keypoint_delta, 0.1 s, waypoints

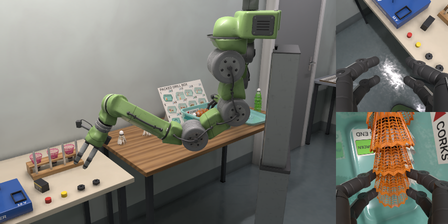R 296 686 1966, -42 91 6, -45 -26 86, 45, tips 18 -31 146, 18 30 146, -18 32 146, -18 -32 146. L -322 537 1035, -53 85 1, 2 0 100, 42, tips 19 29 146, 18 -29 147, -18 -29 146, -18 29 147. Base. Camera 791, 0 32 95, 100 1 0

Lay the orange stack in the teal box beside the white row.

R489529489512504530523509504t500503499i500496499m500493499r500507499 L500500499500500505500500496t500500500i500500500m500500499r500500499 B500501501
